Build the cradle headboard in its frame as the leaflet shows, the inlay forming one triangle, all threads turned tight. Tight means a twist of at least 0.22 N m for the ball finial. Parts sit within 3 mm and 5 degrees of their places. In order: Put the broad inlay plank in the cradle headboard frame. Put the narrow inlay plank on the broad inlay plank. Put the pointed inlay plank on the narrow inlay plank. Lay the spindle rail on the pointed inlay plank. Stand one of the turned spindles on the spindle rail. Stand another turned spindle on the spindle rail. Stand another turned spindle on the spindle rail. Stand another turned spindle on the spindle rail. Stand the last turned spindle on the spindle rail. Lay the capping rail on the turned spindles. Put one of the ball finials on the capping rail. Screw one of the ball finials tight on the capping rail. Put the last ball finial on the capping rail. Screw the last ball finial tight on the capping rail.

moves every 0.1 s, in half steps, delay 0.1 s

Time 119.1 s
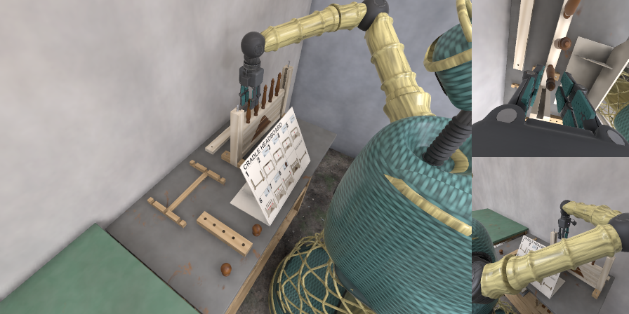C547 R517650471500600500582500443034e630580511

R500462500
R500478500
hold
R499498498
hold
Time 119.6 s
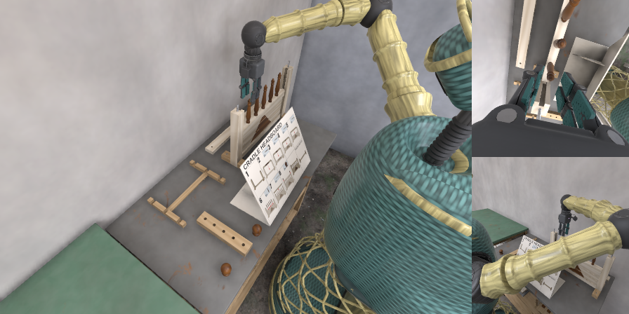C547 R517643470500600500582500443034e631577510

hold
Re500488493
Re503462479
Re502442467
Re502438463
Re500440461
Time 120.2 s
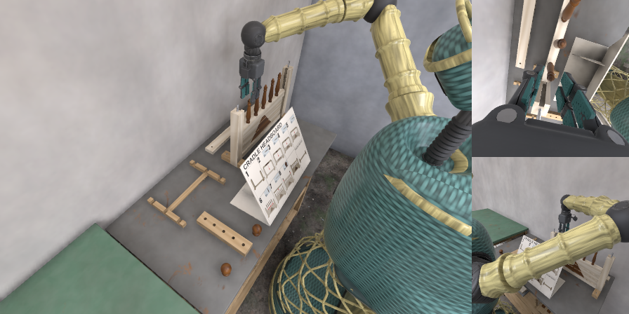C547 R517643470500600500582500443034e631566504

R499500498e498440458
Re496438455
Re495440453
Re494442451
Re491444448
